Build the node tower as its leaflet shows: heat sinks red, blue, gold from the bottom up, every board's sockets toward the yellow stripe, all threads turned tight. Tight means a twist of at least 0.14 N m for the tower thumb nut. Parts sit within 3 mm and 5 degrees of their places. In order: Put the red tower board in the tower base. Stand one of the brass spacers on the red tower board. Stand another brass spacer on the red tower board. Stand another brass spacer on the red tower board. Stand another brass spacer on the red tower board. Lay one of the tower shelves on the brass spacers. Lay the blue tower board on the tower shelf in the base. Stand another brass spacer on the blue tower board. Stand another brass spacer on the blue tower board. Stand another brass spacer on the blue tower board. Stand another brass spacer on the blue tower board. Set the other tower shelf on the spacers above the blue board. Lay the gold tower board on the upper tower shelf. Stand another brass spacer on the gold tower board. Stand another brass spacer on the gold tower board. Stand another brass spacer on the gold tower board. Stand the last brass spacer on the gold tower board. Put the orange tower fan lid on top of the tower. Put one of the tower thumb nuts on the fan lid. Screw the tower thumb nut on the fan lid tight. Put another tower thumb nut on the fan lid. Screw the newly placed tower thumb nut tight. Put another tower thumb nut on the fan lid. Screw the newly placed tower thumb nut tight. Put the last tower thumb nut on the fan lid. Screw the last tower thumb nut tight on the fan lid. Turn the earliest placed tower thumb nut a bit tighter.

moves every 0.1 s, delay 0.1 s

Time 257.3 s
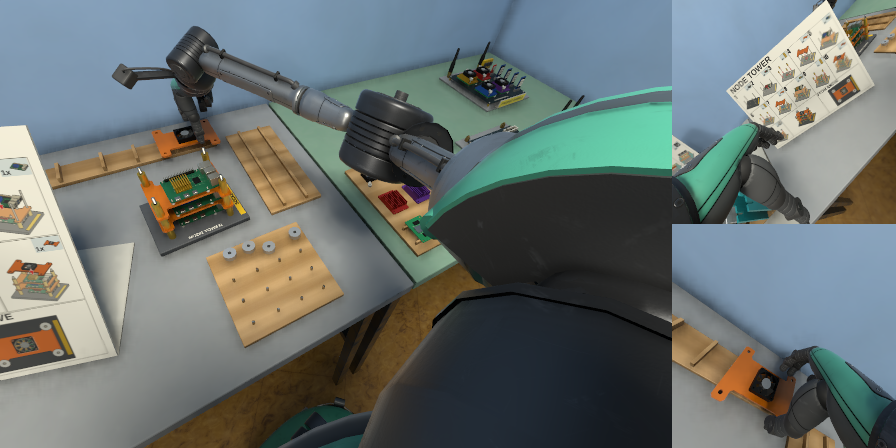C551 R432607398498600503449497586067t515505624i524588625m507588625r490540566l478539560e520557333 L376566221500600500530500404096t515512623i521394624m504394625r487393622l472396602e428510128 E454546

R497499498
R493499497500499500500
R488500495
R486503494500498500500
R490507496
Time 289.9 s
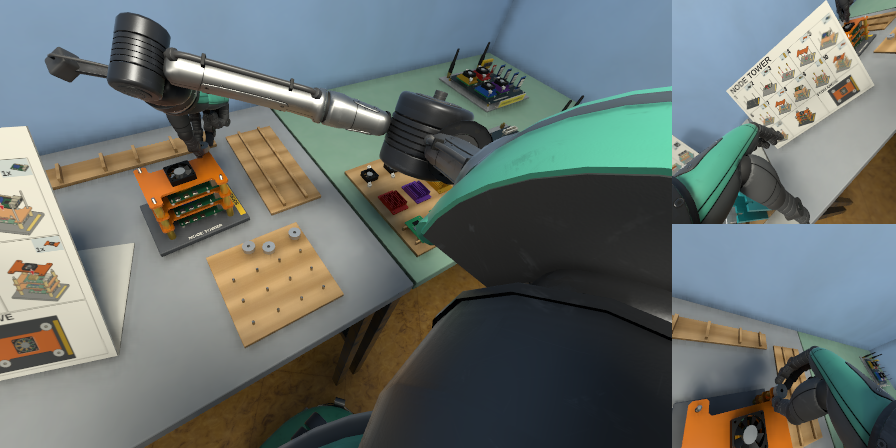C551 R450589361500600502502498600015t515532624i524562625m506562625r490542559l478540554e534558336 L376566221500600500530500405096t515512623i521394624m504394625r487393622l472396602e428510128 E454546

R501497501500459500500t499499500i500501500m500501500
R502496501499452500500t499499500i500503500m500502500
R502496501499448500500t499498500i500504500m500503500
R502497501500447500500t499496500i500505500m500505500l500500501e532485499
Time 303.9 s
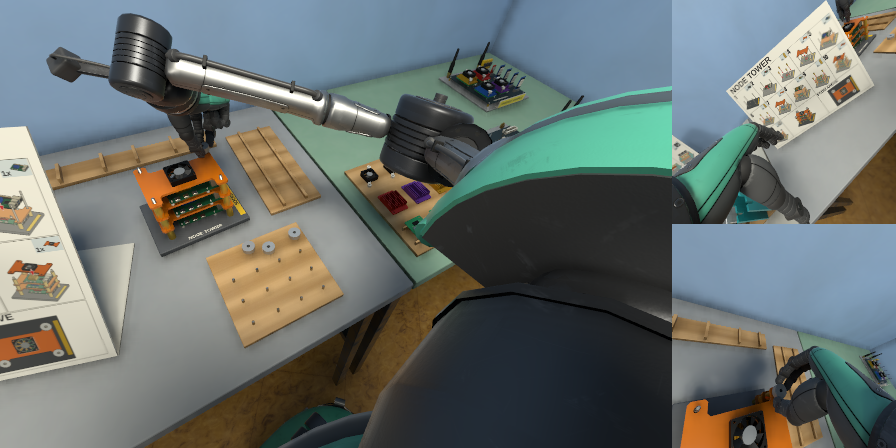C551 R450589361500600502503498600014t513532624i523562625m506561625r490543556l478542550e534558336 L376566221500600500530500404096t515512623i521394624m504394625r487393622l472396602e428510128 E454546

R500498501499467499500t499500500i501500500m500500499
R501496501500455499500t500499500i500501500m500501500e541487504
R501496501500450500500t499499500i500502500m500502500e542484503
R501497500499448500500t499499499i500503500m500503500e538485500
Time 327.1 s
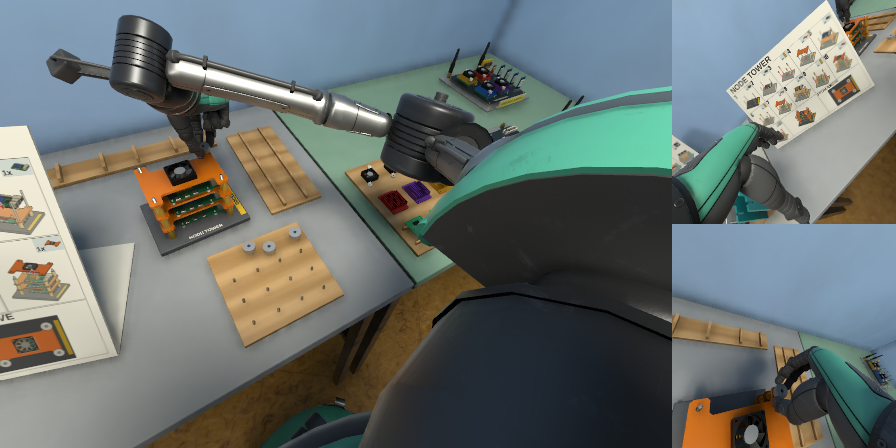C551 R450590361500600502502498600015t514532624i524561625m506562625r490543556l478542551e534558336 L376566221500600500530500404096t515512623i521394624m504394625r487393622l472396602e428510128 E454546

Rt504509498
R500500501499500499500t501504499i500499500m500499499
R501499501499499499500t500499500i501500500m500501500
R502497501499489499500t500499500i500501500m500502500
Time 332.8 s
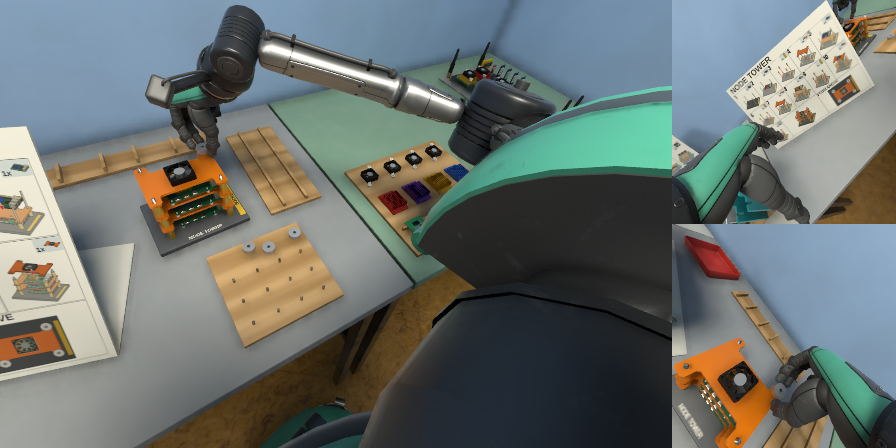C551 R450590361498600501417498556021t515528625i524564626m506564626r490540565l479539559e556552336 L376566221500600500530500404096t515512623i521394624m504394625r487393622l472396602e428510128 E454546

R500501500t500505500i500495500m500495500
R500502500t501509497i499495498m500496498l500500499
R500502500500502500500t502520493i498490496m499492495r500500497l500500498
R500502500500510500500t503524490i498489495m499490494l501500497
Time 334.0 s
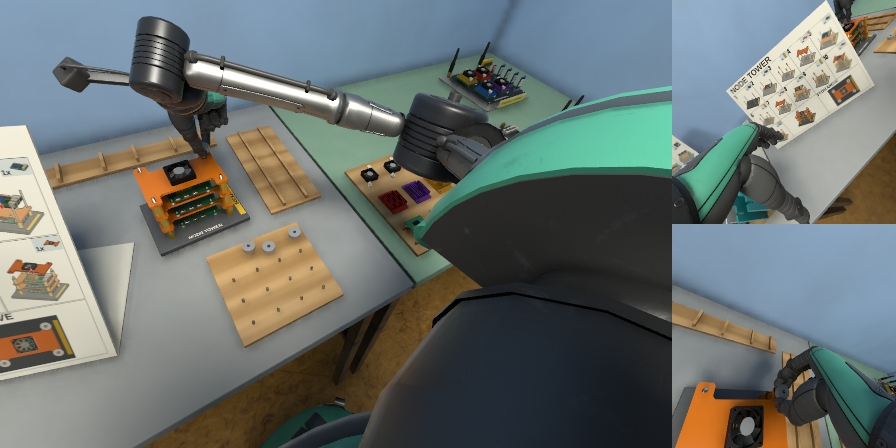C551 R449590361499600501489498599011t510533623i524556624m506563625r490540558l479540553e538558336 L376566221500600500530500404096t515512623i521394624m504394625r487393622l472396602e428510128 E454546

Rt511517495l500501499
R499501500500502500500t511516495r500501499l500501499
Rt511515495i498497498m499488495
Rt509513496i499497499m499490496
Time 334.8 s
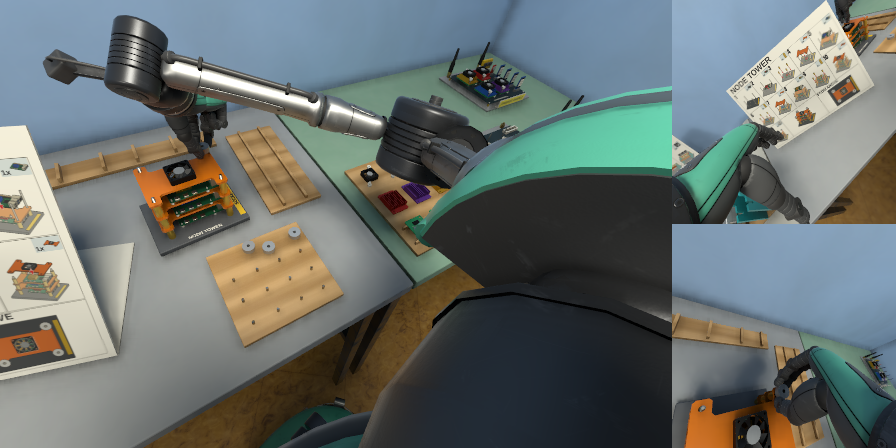C551 R449590361500600502502498600014t511532624i524558625m507565626r491541557l478541551e532559335 L376566221500600500530500404096t515512623i521394624m504394625r487393622l472396602e428510128 E454546

Rt501498500i500502500m500502500
Rt501495500i500505500m500504499r500500501l500499501
Rt503491501i500510501m500507499r500500504l501498503
Rt505490501m500504499r500499504l501498505
Rt505490501m499501500r500500506l500499504
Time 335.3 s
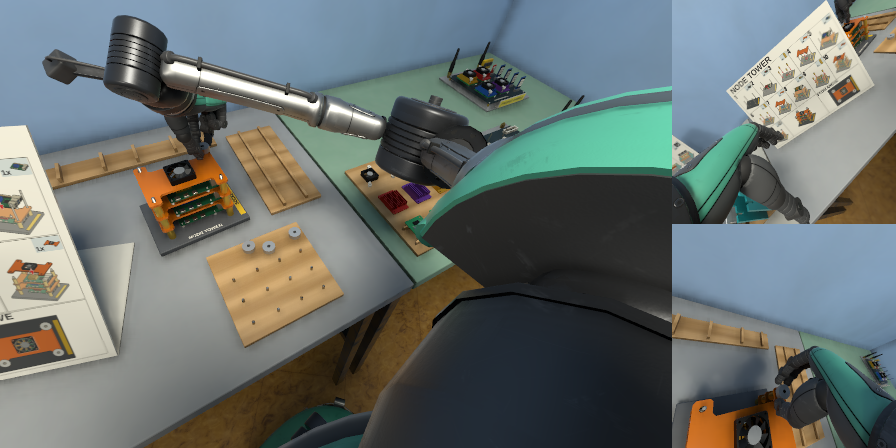C551 R449590361500600502502498600023t511529623i524564625m507569626r491541558l478540552e532559335 L376566221500600500530500404096t515512623i521394624m504394625r487393622l472396602e428510128 E454546

Rt505492501
Rr499501503l500500502
Rm500499500r499500502
Rr500500502l501500502
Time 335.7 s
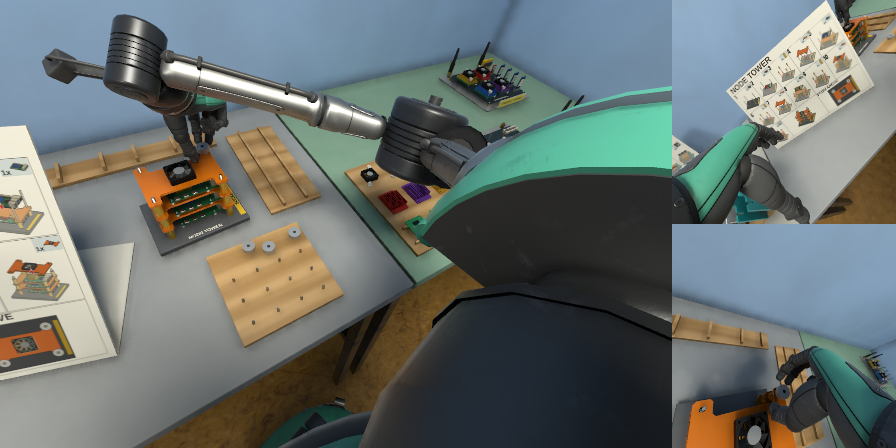C551 R449590361500600502502498600033t516521624i524569626m506571626r490541564l478539557e532559335 L376566221500600500530500404096t515512623i521394624m504394625r487393622l472396602e428510128 E454546

hold
R500498500t501498501r500500501l500500502
R501492500t501499501
R503483497500499500500t499502500e501491503
R506476492500498500500t498504500
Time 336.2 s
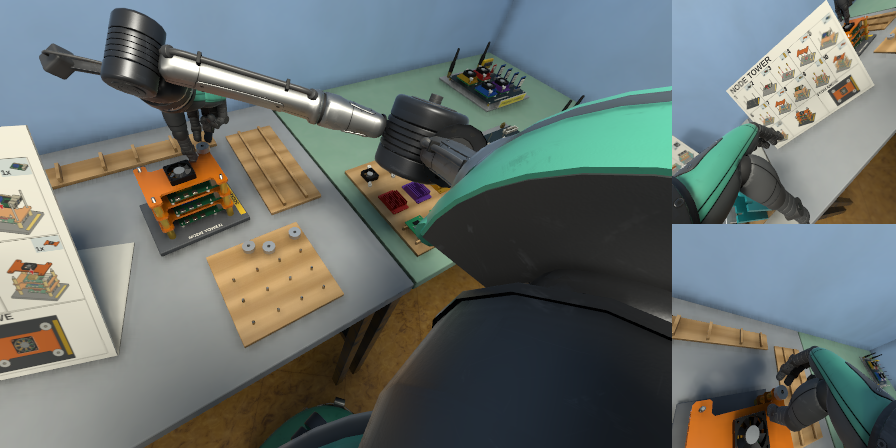C551 R449588360500600501502499600035t517519625i524569626m506570625r490540566l479539560e532559335 L376566221501600500530500404096t515512623i521394624m504394625r487393622l472396602e428510128 E454546

R514481480500494500500
R522492467500491500500
R527499460500489500500
R528502459500488500500
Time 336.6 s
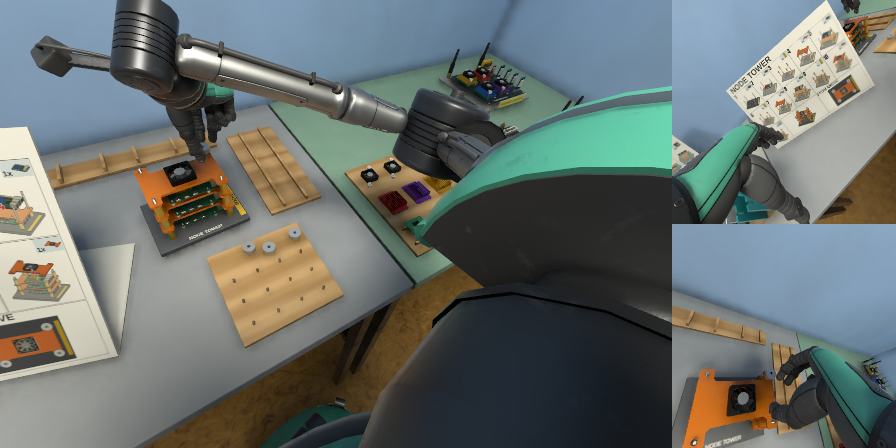C551 R456582350500600502492498600032t515523625i524569626m506570625r490540566l478539560e538557337 L376566221501600500530500405096t515512623i521394624m504394625r487393622l472396602e428510128 E454546

R527510460500488500500e533499498
R525520463500489499500
R522531469500491499500
R518538475500493499500
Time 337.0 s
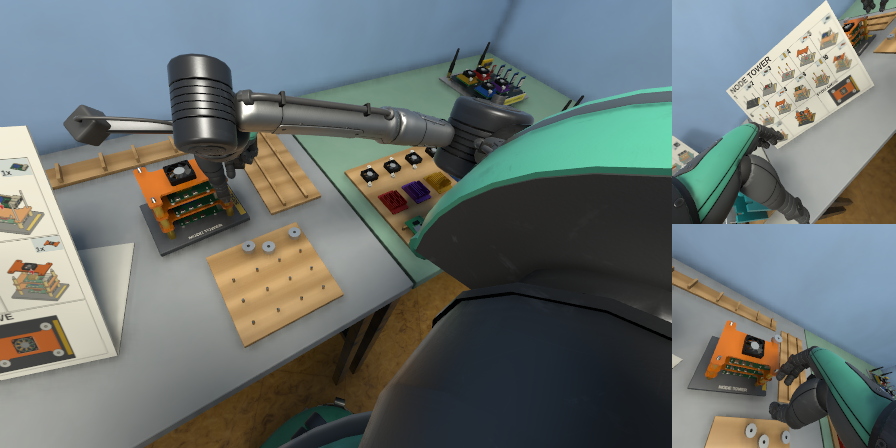C551 R467587334499600503476497597031t515523625i524569626m506570625r490540566l478539560e552557335 L376566221501600500530500404096t515512623i521394624m504394625r487393622l472396602e428510128 E454546

R514539480500494500500
R511535484500495500500
R506526490
R502517496
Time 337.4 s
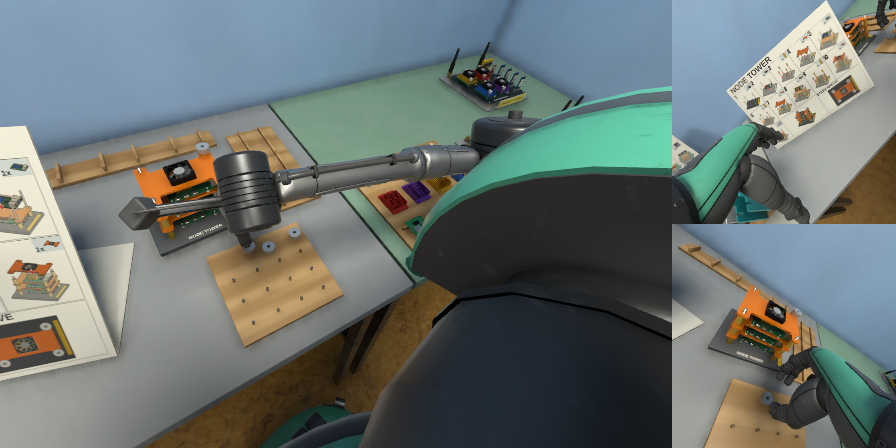C551 R473603326499600503468497595031t515523625i524569626m506570625r490540566l478539560e561560332 L376566221500600500530500404096t515512623i521394624m504394625r487393622l472396602e428510128 E454546

R500509500
hold
hold
hold
R501503500499499500500
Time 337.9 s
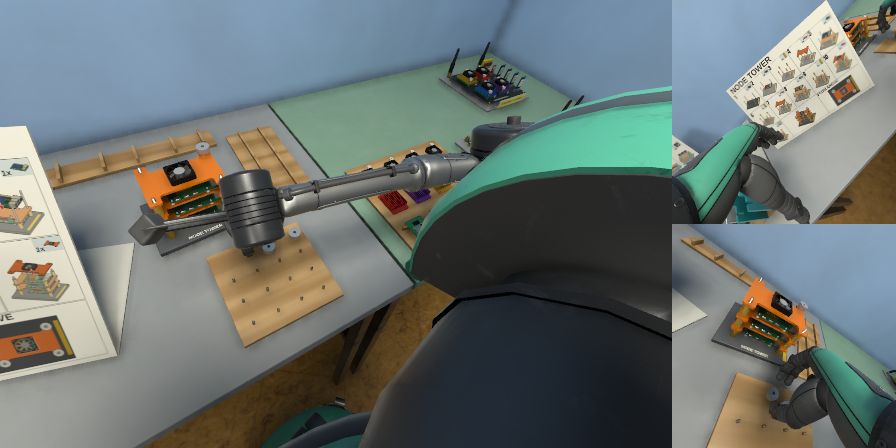C551 R473606325499600503468497595031t515523625i524569626m506570625r490540566l478539560e562561331 L376566221500600500530500404096t515512623i521394624m504394625r487393622l472396602e428510128 E454546

R501507501
R501511502499500501500
R500514501
R500512500499500501500
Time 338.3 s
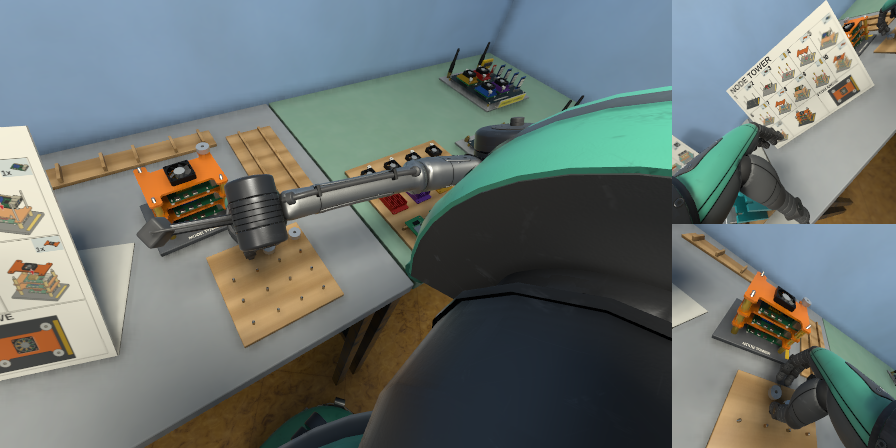C551 R473610326499600501468498595031t515523625i524569626m506570625r490540566l478539560e563561331 L376566221500600500530500404096t515512623i521394624m504394625r487393622l472396602e428510128 E454546

R500509500
hold
R500501500
hold
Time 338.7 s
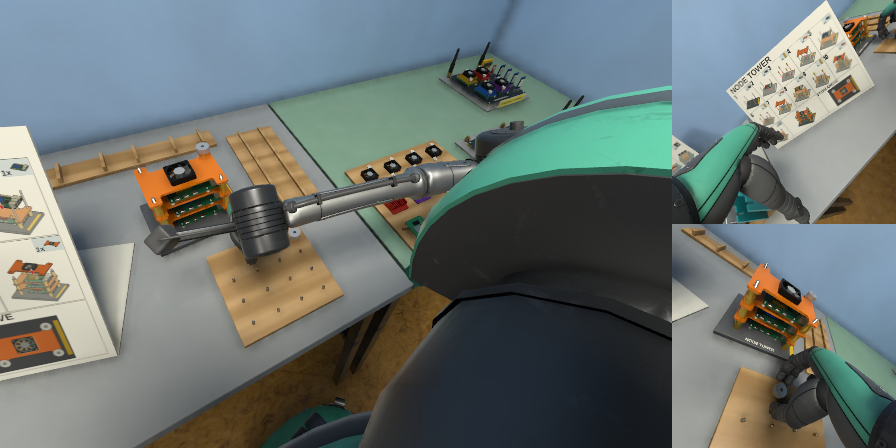C551 R473613326498600500468499595031t515523625i524569626m506570625r490540566l478539560e564562330 L376566221500600500530500404096t515512623i521394624m504394625r487393622l472396602e428510128 E454546

hold
Rt500507500i500493500m500495500
hold
Rt500507500i499493500m500495500
Rt500507499i499493499m500495499
Rt500507500i500493500m500495500
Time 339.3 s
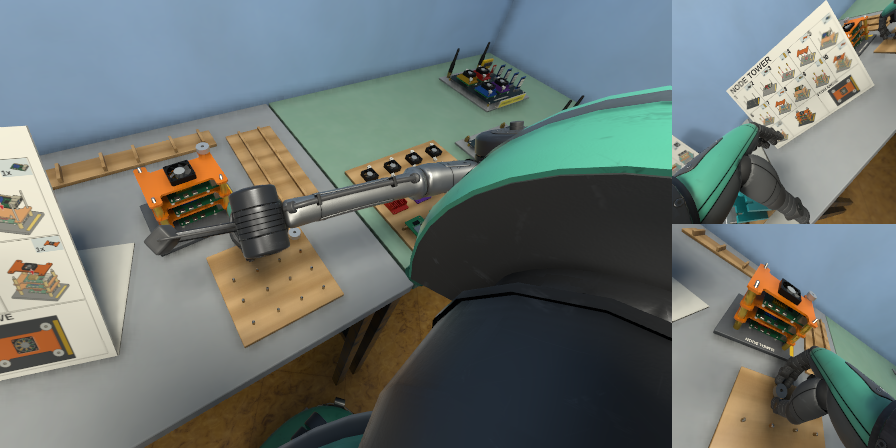C551 R473613326498600500468499595018t515530625i524562626m506564625r490540566l478539560e564562330 L376566221500600500530500404096t515512623i521394624m504394625r487393622l472396602e428510128 E454546

Rt500502499i500498499m500495500
Rt500505498i500498499m500499499
Rt501510497i499497498m500498498r500500498l501500498
Rt501514495i499494498m500496497r500500497
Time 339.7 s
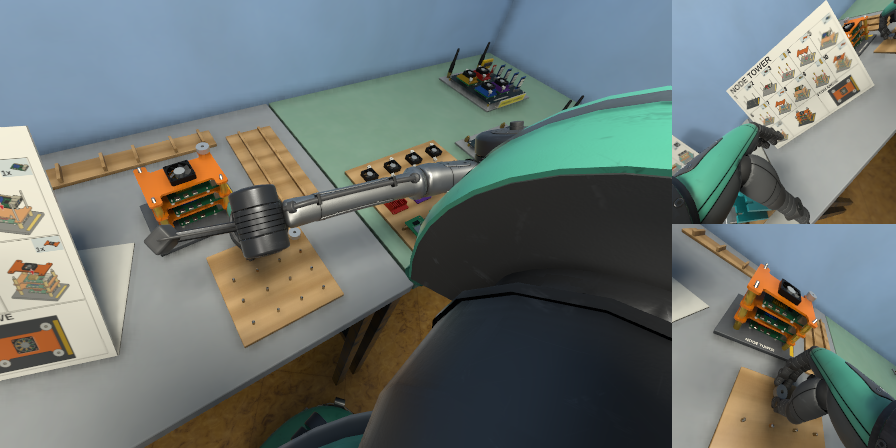C551 R473613326498600500468499595015t515531625i524560626m506563625r490540566l478539560e564562330 L376566221500600500530500404096t515512623i521394624m504394625r487393622l472396602e428510128 E454546

Rt501513496l501500497
Rm500494498r500500497l501500497
Rt501511497r500500497
Rr500500497l500500498
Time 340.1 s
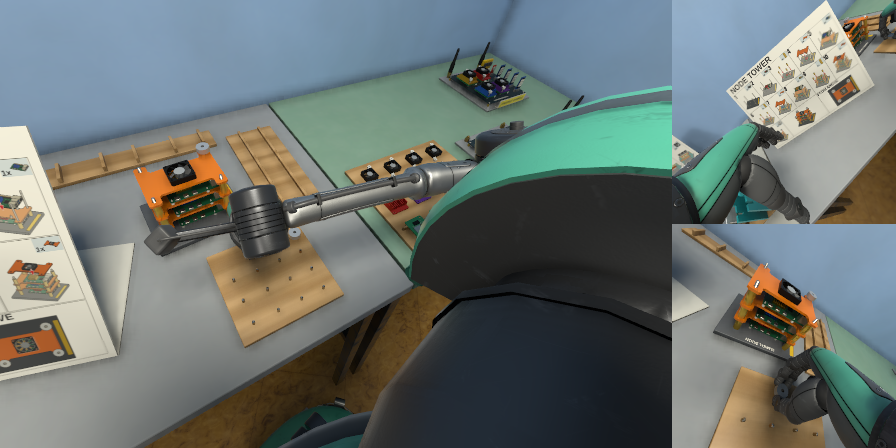C551 R473613326498600500468499595013t515533624i524560625m507563625r490540562l479539556e564562330 L376566221500600500530500404096t515512623i521394624m504394625r487393622l472396602e428510128 E454546

Rr500500497l500500498
hold
Rr500501497l500501498
R500497500
R500491500e499494503
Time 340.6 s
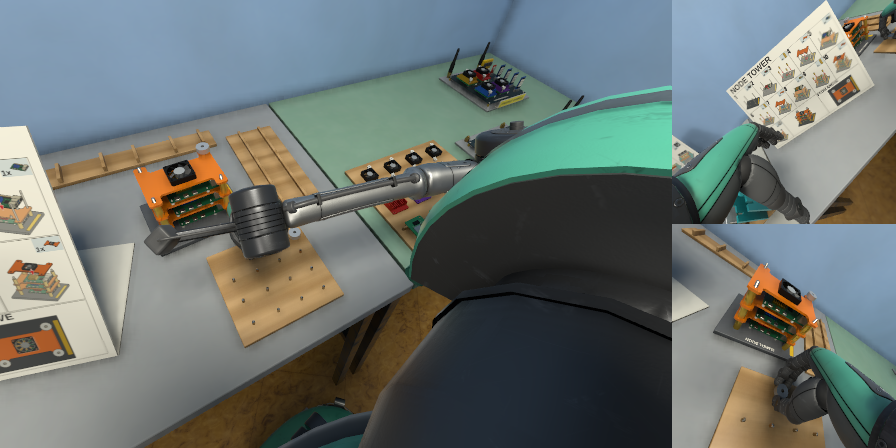C551 R473613326498600500468499595013t515533624i524559625m507563625r490540559l479539553e564562330 L376566221500600500530500404096t515512623i521394624m504394625r487393622l472396602e428510128 E454546

R499482502t502512497r500501498l500501499
R497472505
R494464511500499500500
R489458518501498499500r499501499l500501499
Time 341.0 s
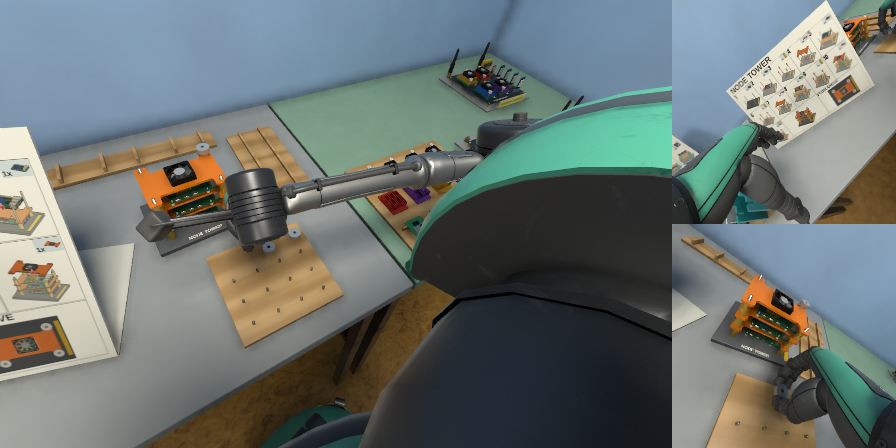C551 R473606327498600501468499595013t516533625i524559625m507563625r490542557l478541552e563559331 L376566221500600500530500405096t515512623i521394624m504394625r487393622l472396602e428510128 E454546

R487456523501498499500
R485456524500497500500
R484463525500497500500
R483475528501497500500e485492506
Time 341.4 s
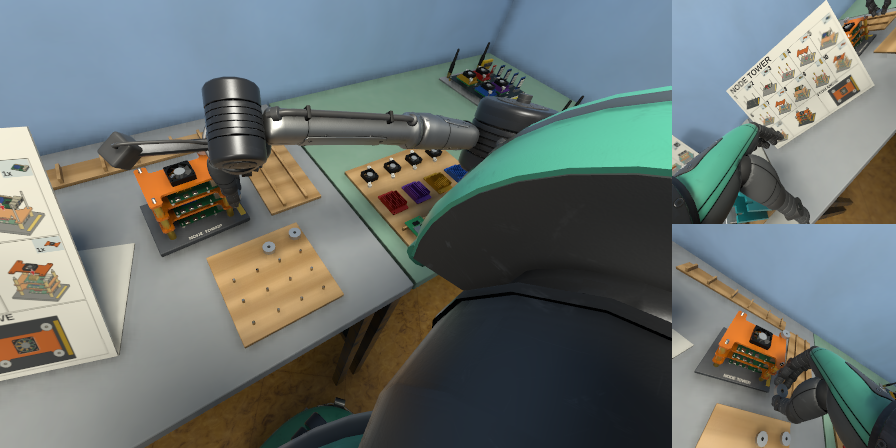C551 R467588336499600501464498593013t516533625i524559625m507563625r490542556l478542551e559555335 L376566221500600500530500404096t515512623i521394624m504394625r487393622l472396602e428510128 E454546

R486490524501498500500e490495504
R492503514
R498507505
R500504501
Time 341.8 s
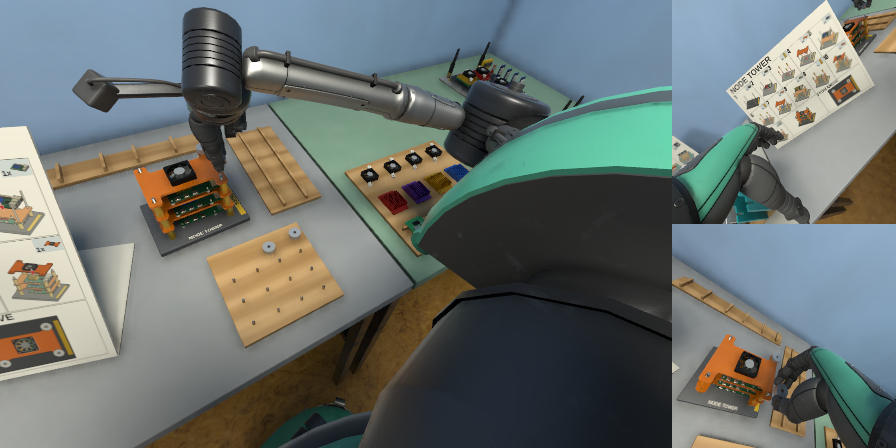C551 R462582345499600502462498592013t516533625i524559625m507563625r490542556l478542551e554553336 L376566221500600500530500404096t515512623i521394624m504394625r487393622l472396602e428510128 E454546

hold
hold
hold
R499504499
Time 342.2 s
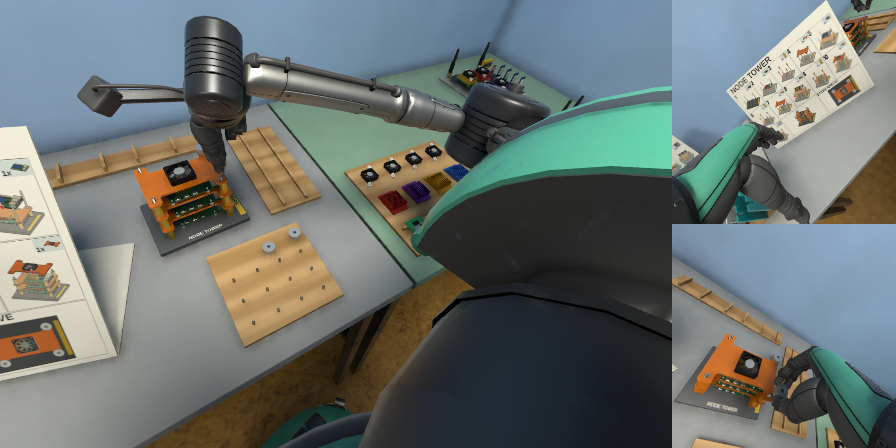C551 R461584346499600502462497592013t516533625i524559625m507563625r490542556l478542551e555553336 L376566221500600500530500404096t515512623i521394624m504394625r487393622l472396602e428510128 E454546

R499507498
R499508498
R499506499
R499504499
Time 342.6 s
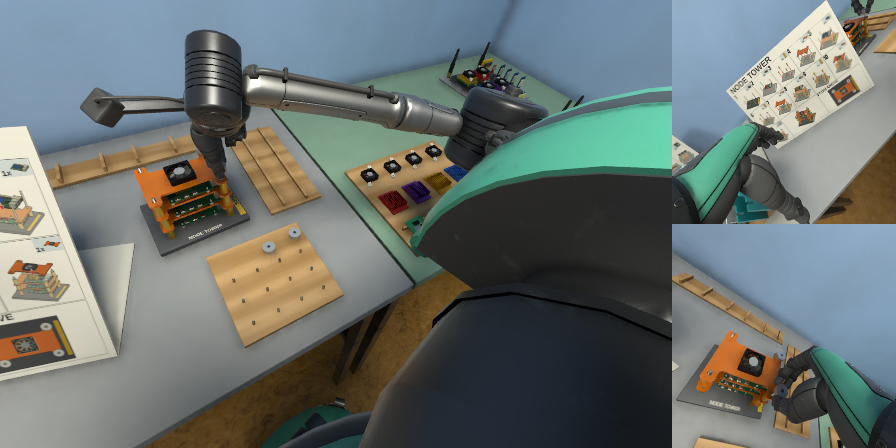C551 R461587345499600502462497592013t516533625i524559625m507563625r490542556l478542551e555554336 L376566221500600500530500404096t515512623i521394624m504394625r487393622l472396602e428510128 E454546

hold
hold
hold
R500502501
R500504501
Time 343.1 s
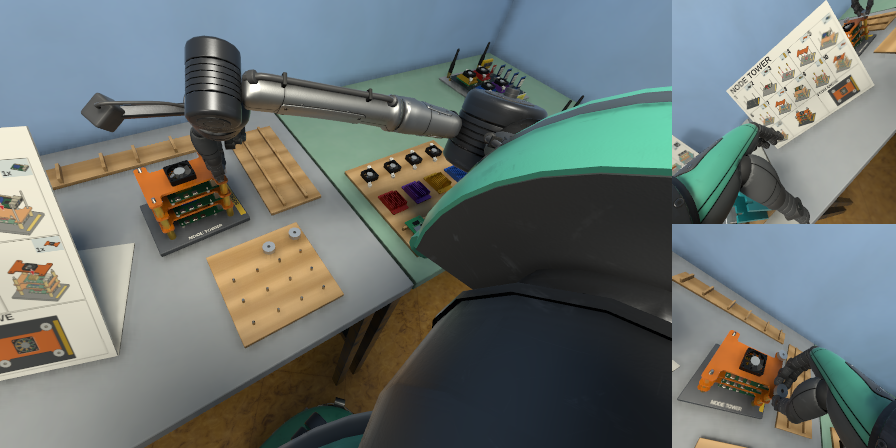C551 R461587345499600502462497592013t516533625i524559625m507563625r490542556l478542551e554555336 L376566221500600500530500404096t515512623i521394624m504394625r487393622l472396602e428510128 E454546

R500505501
R500505500
hold
R500501500
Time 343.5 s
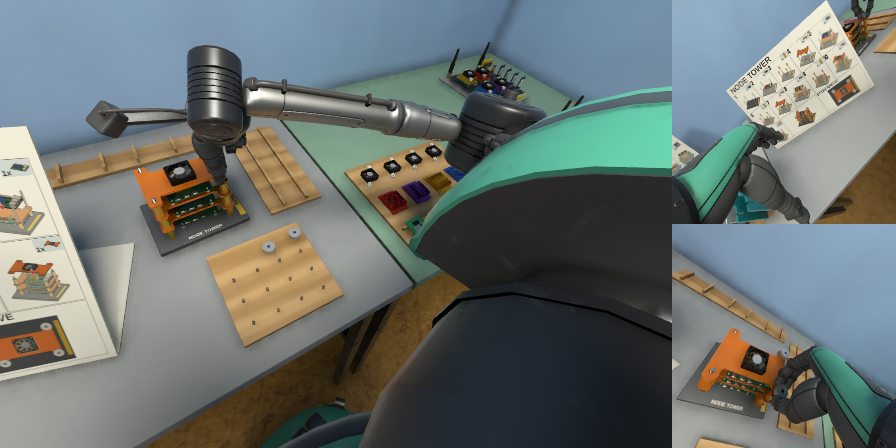C551 R461589345499600502462497592013t516533625i524559625m507562625r490542556l478542551e555555336 L376566221500600500530500404096t515512623i521394624m504394625r487393622l472396602e428510128 E454546

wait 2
R501501501499508499500
R501501501499516499500
R501501501499520499500
R501501500500519500500
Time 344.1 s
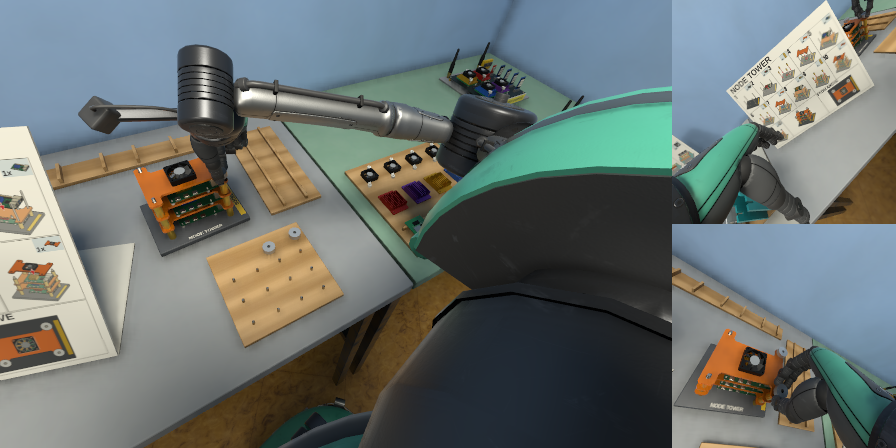C551 R461589345499600502472498596013t516533625i524559625m507562625r490542556l478542551e551557336 L376566221500600500530500404096t515512623i521394624m504394625r487393622l472396602e428510128 E454546

R501501500500512500500
R501501500500505499500
hold
hold
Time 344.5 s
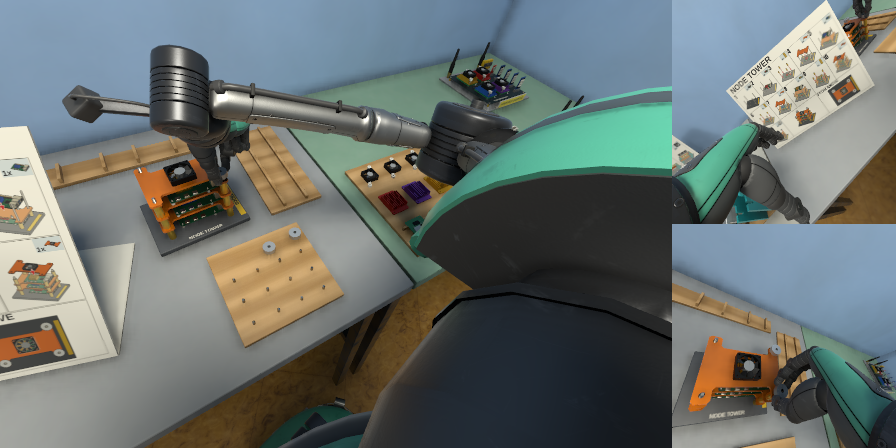C551 R461589345500600501489499599013t516533625i524559625m507562625r490542556l478542551e546559335 L376566221501600500530500404096t515512623i521394624m504394625r487393622l472396602e428510128 E454546

R501501500500500500500t501509497i499495498m499496498
R501500500500497500500t500503499i500498499m500499499
R501499500500483500500t500499500i500501500m500501500
R501498501500468500500t500499500i500501500m500501500e535483501
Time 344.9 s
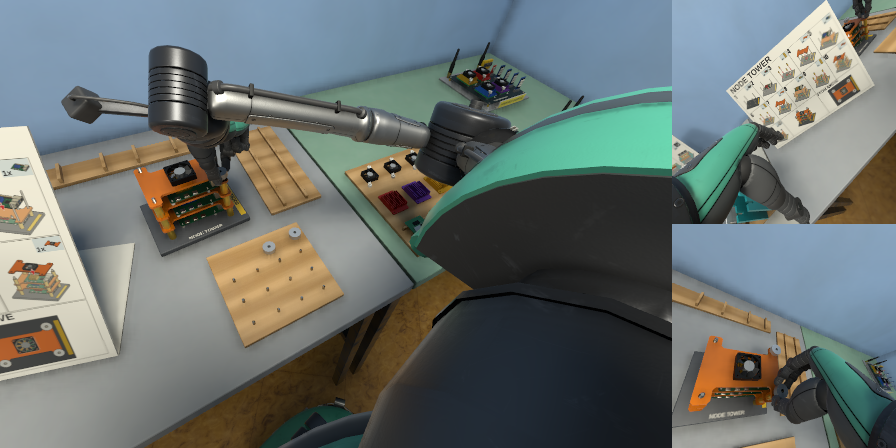C551 R461589345500600502488498599014t516532625i525559625m506563625r490542556l478542551e546559335 L376566221501600500530500404096t515512623i521394624m504394625r487393622l472396602e428510128 E454546

R502498501500456500500t500498500i500502500m500502500
R502497501500448500500t499498500i500502500m500503500
R502497501499445500500t499495499i500507500m500506500r500499502l500499501
R501497501499446500500t499495500i499507500r501497503
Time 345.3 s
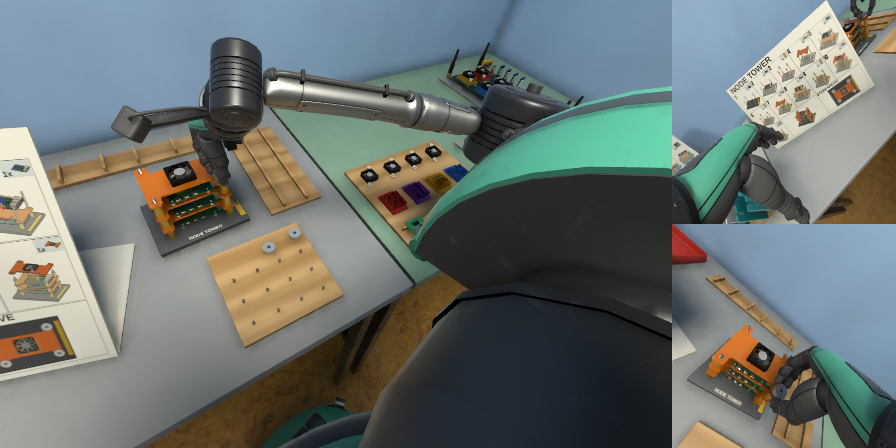C551 R461589345500600501435499576019t516529625i525562625m506565625r490542556l478542551e562551335 L376566221500600500530500405096t515512623i521394624m504394625r487393622l472396602e428510128 E454546

R500497501499448501500t499496500m500502501r500499506l501498505
R500497502499449502500r500499504l501499503
R500497502499449502500r500500503l501498504
R499499501499449501500r500500502l501499503
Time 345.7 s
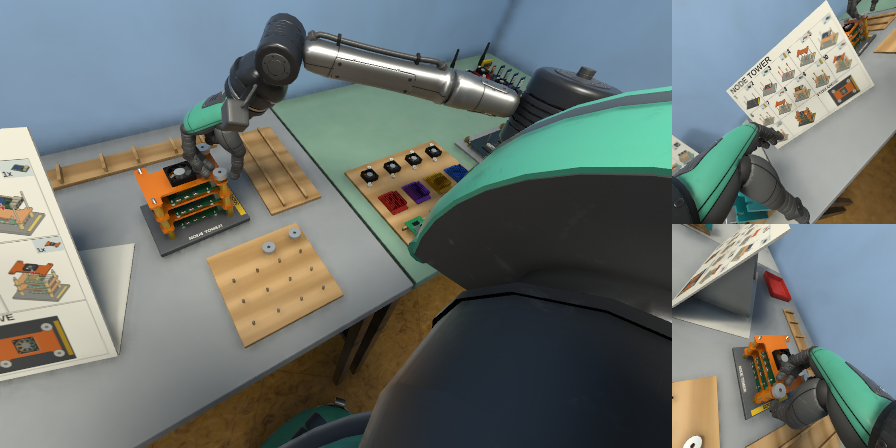C551 R462588345500600500400500509029t515525625i524569625m506569626r490540561l478540555e569546334 L376566221500600500530500404096t515512623i521394624m504394625r487393622l472396602e428510128 E454546

R499500501499448501500r500500502
R499501501500446501500r500500502
R499501500500445500500r500500502l500500502e450510508
R499502500500445500500r500500502
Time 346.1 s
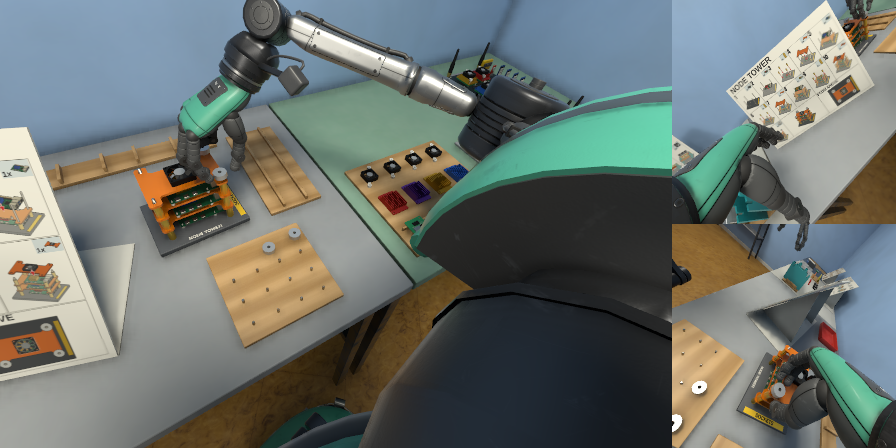C551 R461588346498600498422498437029t515524625i524569625m506569626r490540564l479539558e556552336 L376566221500600500530500404096t515512623i521394624m504394625r487393622l472396602e428510128 E454546

R499502500500449500500r500500502
R499502499500455499500e455493502
R499501500500470499500
hold
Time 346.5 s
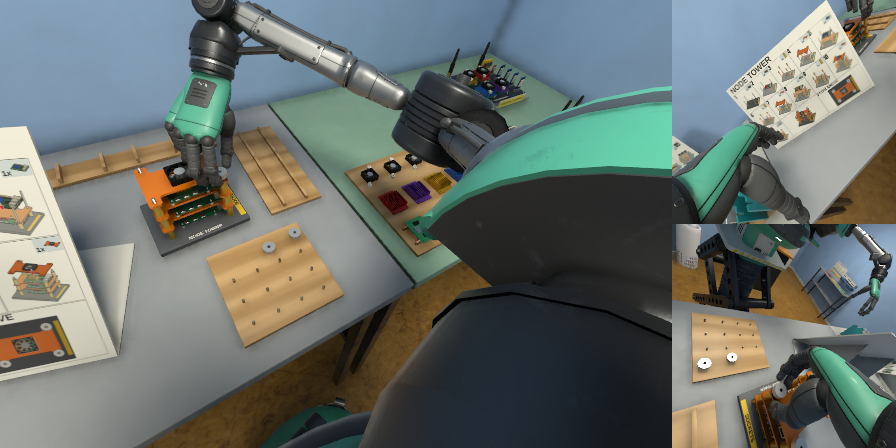C551 R461589346499600497485497401029t515524625i524569625m506569626r490540566l479539559e535552338 L376566221500600500530500404096t515512623i521394624m504394625r487393622l472396602e428510128 E454546

R501501500501498499500
hold
Rt500502500i500499500m500498500
R500499500t500506500i500495500m500494500
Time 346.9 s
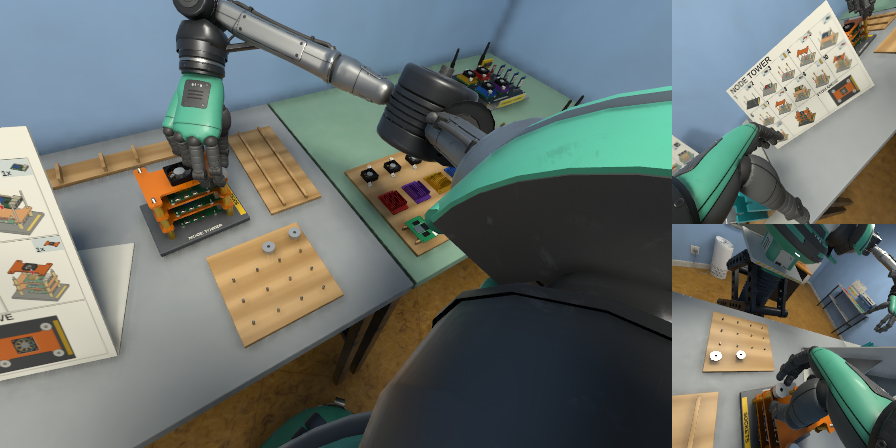C551 R461589346500600497496497400029t515524625i524569625m506569626r490540566l479539559e532551338 L376566221500600500530500404096t515512623i521394624m504394625r487393622l472396602e428510128 E454546

R501499500
Rt500506500i500495500m500495500
R501499500500501500500t500503499i500499500m500498499
R501499500500512500500t500506498i499498499m500496498r500500498l500501499
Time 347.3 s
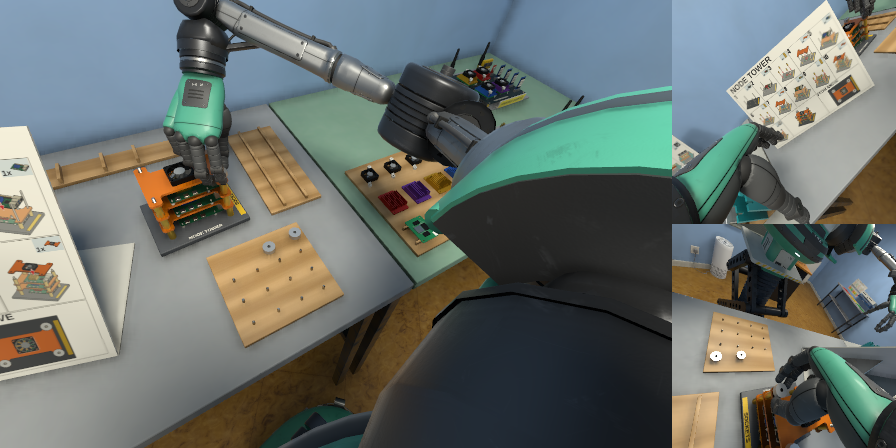C551 R461589346500600498496498400018t516530625i524564625m506563626r490540566l479539559e532551338 L376566221500600500530500405096t515512623i521394624m504394625r487393622l472396602e428510128 E454546

R501500500500528500500t500504498m500497498r500500497l501500497e529501501
R502500500500541500500t500505498i500498499l501500497
R502500500501549500500t501507498i500497499m500496498r500500497l501501497
R501500499501554501500t502508498i500496499m500495498r500500497l501501497
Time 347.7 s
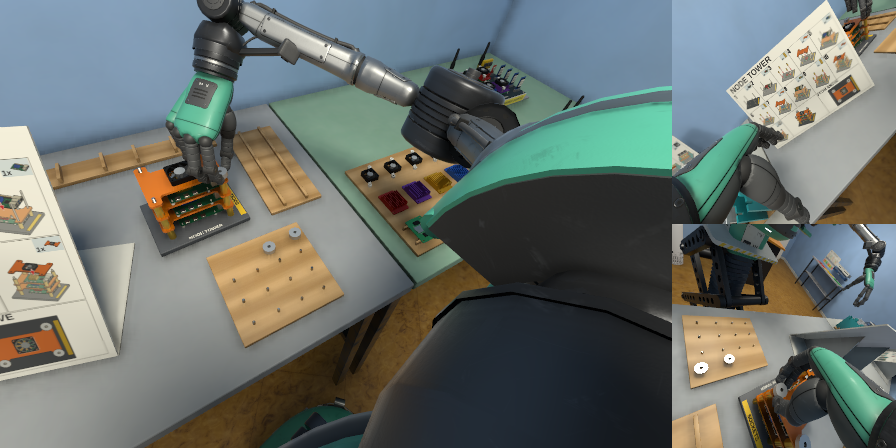C551 R461589346500600498461498408016t515532623i523563625m506563625r490540563l479539557e543551338 L376566221501600500530500404096t515512623i521394624m504394625r487393622l472396602e428510128 E454546

R501500499500555501500i499496499
R501499500500553501500r500500497l500500498e546483491
R500500500500551501500i499496499l500500498
R500500499501550501500r500501497
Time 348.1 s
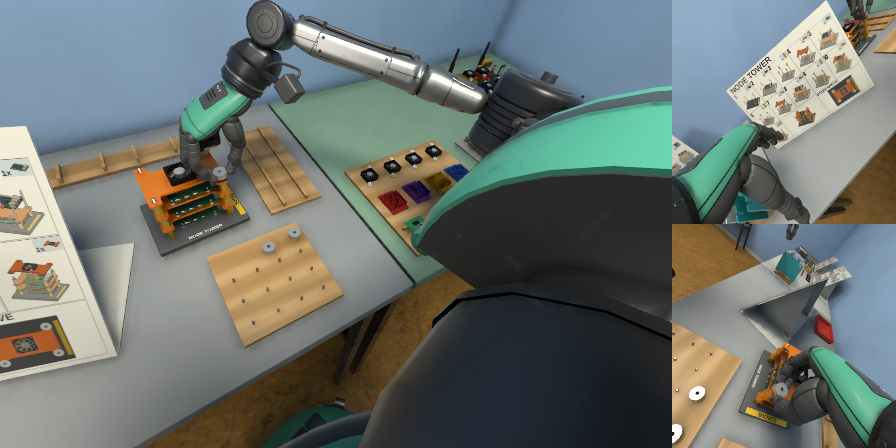C551 R462589346499600499407499462015t515533623i524563625m507562625r490540560l479540554e563548335 L376566221501600500530500404096t515512623i521394624m504394625r487393622l472396602e428510128 E454546

R500500499501548501500l500501498
R499500499500548501500
R499500500500550500500
R499500500500552500500r499501499l500501499
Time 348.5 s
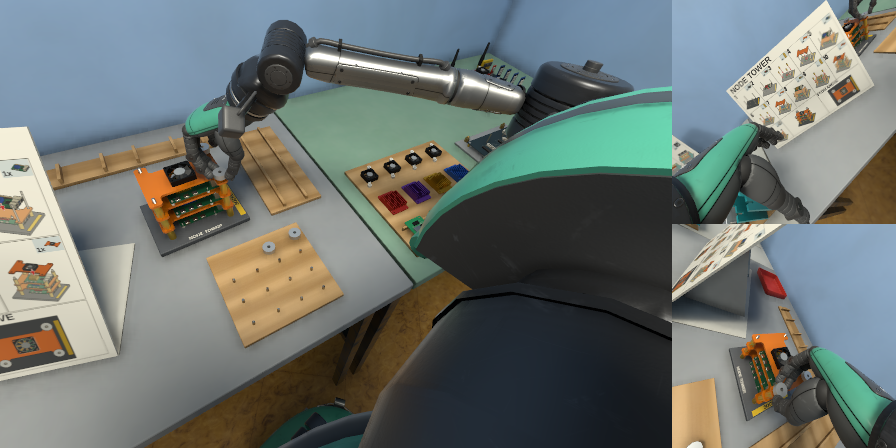C551 R461590345499600500405499532014t515533623i524563625m507562625r490541557l479541552e570544334 L376566221500600500530500404096t515512623i521394624m504394625r487393622l472396602e428510128 E454546

R499500500501553500500
R499500500501553500500
R498500500500549500500m499496499r500502499
R499500500500541500500
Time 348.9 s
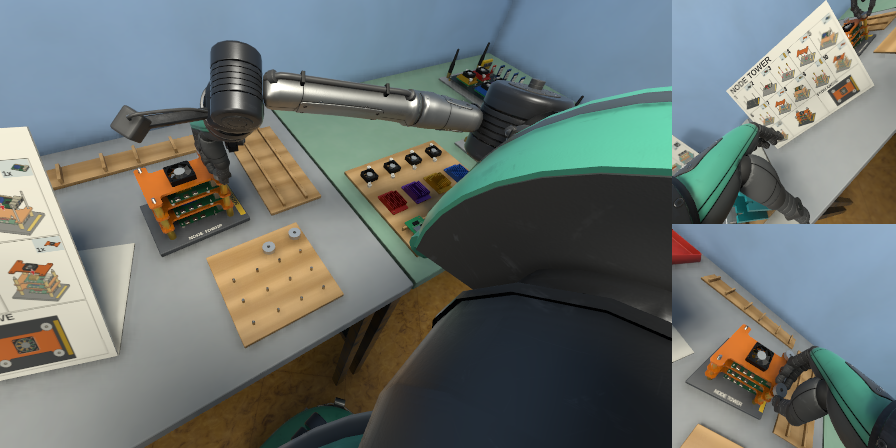C551 R461590345499600501454499589015t515533624i524563625m507561625r490542556l478542551e558553336 L376566221500600500530500404096t515512623i521394624m504394625r487393622l472396602e428510128 E454546

R499499500500523499500
R499500500500508498500
R500500500t503510498i499496499
hold
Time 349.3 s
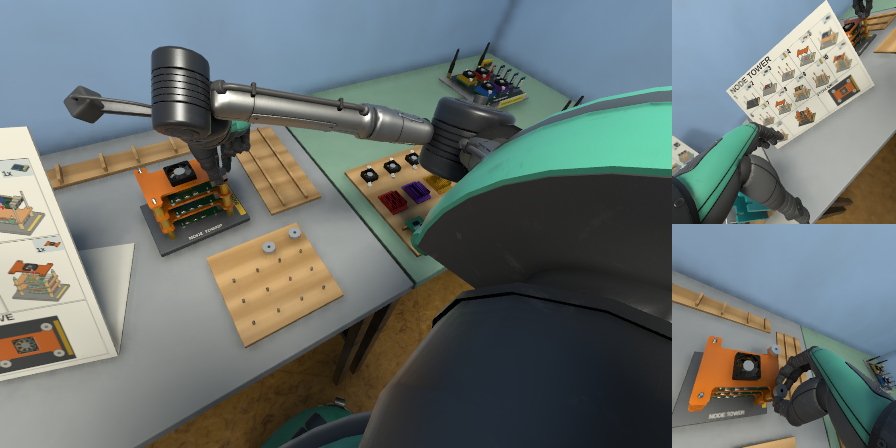C551 R461589345500600501490498599014t514532624i523562625m506561625r490543556l478542551e546558336 L376566221500600500530500404096t515512623i521394624m504394625r487393622l472396602e428510128 E454546

R500500500500496500500t502507498i500497499m500497499
R500499500500482500500t500502499i500499500m500499500
R501498500500466500500t499499500i500501500m500501500
R501497501500454500500t499498500i500502500m500502500
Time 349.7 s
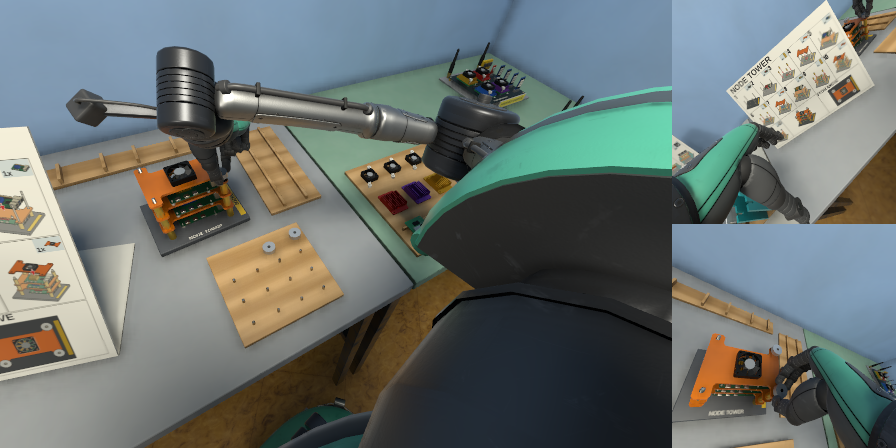C551 R461589345500600501479499598015t516532624i524562625m506561625r490543556l478542551e550557336 L376566221501600500530500405096t515512623i521394624m504394625r487393622l472396602e428510128 E454546

R501496500500448500500t499498500i500502500m500502500
R501497500500447500500t499498500i500503500m500503500
R501497501499448500500t499498500
R501498502499450500500t500498500m500504500r500499502l500499501
